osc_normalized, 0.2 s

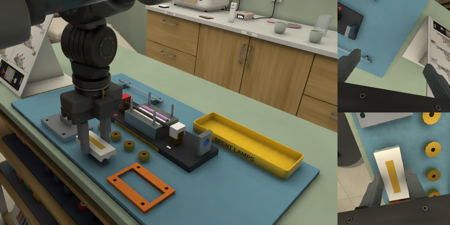R 438 -187 895, 0 0 -100, 97 -26 0, 37. L 626 70 1098, 0 0 -100, 0 100 0, 110. Camera 50 -554 1258, 78 40 -48, 49 -87 7

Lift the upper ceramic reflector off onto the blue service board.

[-0.006, -0.004, -0.062, 0.000, 0.000, 0.000, 0.51, 0.000, 0.000, 0.000, 0.000, 0.000, 0.000, -1.00]
